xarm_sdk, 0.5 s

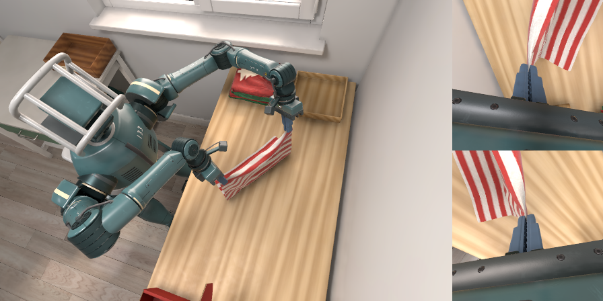R 423 45 219, 41 1 -91, 81 -46 35, 2. L 556 309 222, 24 -28 -93, -85 41 -35, 2. Base. Camera 661 -157 1045, -30 33 -89, 90 42 -14
right.set_servo_cartesian([423.3, 44.7, 219.1, 158.8, -11.5, 64.8])
right.set_gripper_position(15)
left.set_servo_cartesian([555.9, 309.4, 222.0, -159.6, -7.9, -118.6])
left.set_gripper_position(15)
base.move(0.0, 0.0, 0.0)

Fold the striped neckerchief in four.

right.set_servo_cartesian([459.9, 25.9, 177.2, 157.4, -11.8, 65.1])
right.set_gripper_position(5)
left.set_servo_cartesian([593.0, 291.4, 180.3, -158.3, -8.8, -119.3])
left.set_gripper_position(0)
